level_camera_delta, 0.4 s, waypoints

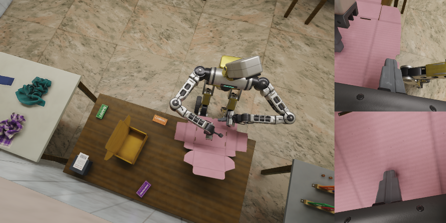R 244 1644 363, 18 98 -3, -23 2 -97, 0. L 315 1602 476, -75 64 14, 23 6 97, 0. Base. Camera 2440, -5 94 33, 100 6 0

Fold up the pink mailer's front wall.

R500518504502500500500 L469519526490500497500 B500500500
